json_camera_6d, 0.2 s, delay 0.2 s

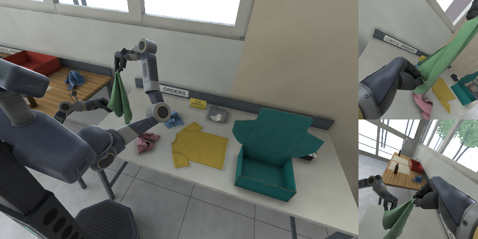R -325 -263 970, -45 66 60, -69 -68 23, 0, tips 14 40 126, 21 51 126, 3 50 126, -13 47 121, -28 49 110. L -406 -70 1095, 91 41 1, -28 65 -71, 0, tips 15 -40 125, 22 -52 126, 4 -48 125, -13 -47 122, -28 -49 110. Base. Camera 923, 4 -75 -66
{"right": {"position": [-0.325, -0.263, 0.970], "rotation": [-0.560, 0.317, -0.765, -0.695, -0.683, 0.225], "gripper": 0.000, "thumb": [0.014, 0.040, 0.126], "index": [0.021, 0.051, 0.126], "middle": [0.003, 0.050, 0.126], "ring": [-0.013, 0.047, 0.121], "little": [-0.028, 0.049, 0.110]}, "left": {"position": [-0.406, -0.070, 1.095], "rotation": [0.296, -0.642, -0.707, -0.282, 0.649, -0.707], "gripper": 0.000, "thumb": [0.015, -0.040, 0.125], "index": [0.022, -0.052, 0.126], "middle": [0.004, -0.048, 0.125], "ring": [-0.013, -0.047, 0.122], "little": [-0.028, -0.049, 0.110]}, "base": [0.000, 0.000, 0.000]}

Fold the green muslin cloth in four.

{"right": {"position": [-0.317, -0.244, 0.977], "rotation": [-0.708, 0.219, -0.672, -0.555, -0.760, 0.337], "gripper": 0.000, "thumb": [0.016, 0.054, 0.121], "index": [0.020, 0.043, 0.123], "middle": [0.004, 0.046, 0.124], "ring": [-0.013, 0.047, 0.122], "little": [-0.028, 0.050, 0.110]}, "left": {"position": [-0.436, -0.094, 1.094], "rotation": [0.439, -0.530, -0.725, -0.298, 0.676, -0.674], "gripper": 0.000, "thumb": [0.016, -0.053, 0.121], "index": [0.021, -0.044, 0.123], "middle": [0.005, -0.045, 0.124], "ring": [-0.013, -0.047, 0.122], "little": [-0.028, -0.049, 0.110]}, "base": [0.000, 0.000, 0.000]}
